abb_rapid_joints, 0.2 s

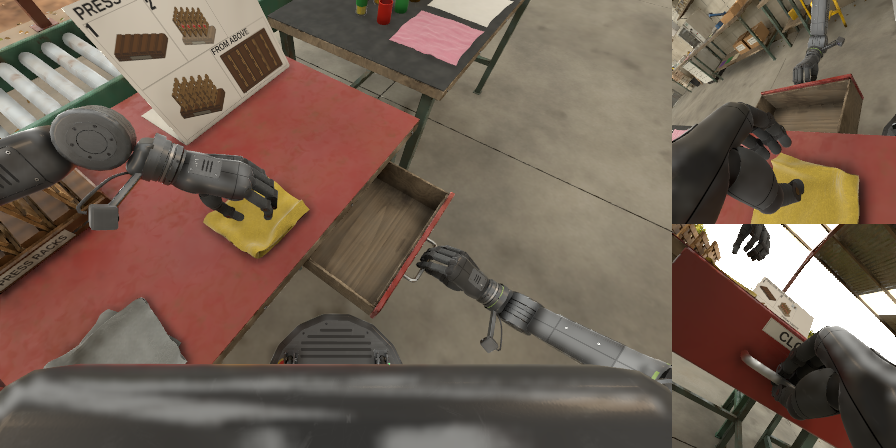R joints -9 60 -40 94 12 50 20, 308 -215 693, 49 66 -58, 33 47 82, 0, tips 15 43 123, 21 52 124, 3 51 123, -12 54 121, -28 56 110. L joints 81 72 -82 128 113 -50 -42, 333 152 904, 1 -17 -98, -5 98 -17, 39, tips 15 -20 124, 21 -74 125, 4 -74 125, -13 -74 122, -27 -76 109. Torso joints 239. Base. Head 0 57. Camera 104 1 1307, 46 0 -89, 0 -100 0
T_ROB_R: MoveAbsJ [-9.2,59.7,-39.9,93.7,12.3,50.0,20.2], vmax, fine, tool0;
T_ROB_R: g_MoveTo 0.0;
T_ROB_R: Set_thumb [15.2,42.9,123.0];
T_ROB_R: Set_index [20.8,52.4,124.4];
T_ROB_R: Set_middle [2.9,50.6,123.5];
T_ROB_R: Set_ring [-12.3,54.5,121.3];
T_ROB_R: Set_little [-28.4,56.0,109.9];
T_ROB_L: MoveAbsJ [81.5,71.6,-82.3,127.9,112.8,-49.8,-42.1], vmax, fine, tool0;
T_ROB_L: g_MoveTo 38.6;
T_ROB_L: Set_thumb [15.0,-20.2,124.1];
T_ROB_L: Set_index [21.2,-73.8,125.0];
T_ROB_L: Set_middle [4.1,-73.7,125.0];
T_ROB_L: Set_ring [-12.6,-73.6,122.0];
T_ROB_L: Set_little [-27.3,-75.7,109.0];
Set_torso [238.9];
Set_base [0.0,0.0,0.0];
Set_head [0.1,57.4];

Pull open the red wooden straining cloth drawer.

T_ROB_R: MoveAbsJ [-10.8,61.0,-39.2,93.7,13.4,51.5,20.3], vmax, fine, tool0;
T_ROB_R: Set_thumb [21.5,81.1,98.7];
T_ROB_R: Set_index [19.2,31.2,113.3];
T_ROB_R: Set_middle [5.0,43.0,118.9];
T_ROB_R: Set_ring [-11.7,49.7,119.2];
T_ROB_R: Set_little [-27.1,50.5,108.3];
T_ROB_L: MoveAbsJ [81.5,71.6,-82.3,128.0,112.7,-49.8,-42.0], vmax, fine, tool0;
T_ROB_L: g_MoveTo 38.9;
T_ROB_L: Set_thumb [15.0,-19.6,124.2];
T_ROB_L: Set_index [21.0,-74.0,125.0];
T_ROB_L: Set_middle [3.7,-73.5,125.2];
T_ROB_L: Set_ring [-12.6,-73.8,122.1];
T_ROB_L: Set_little [-27.2,-75.8,108.9];
Set_base [0.0,0.2,0.0];
Set_head [0.2,57.3];
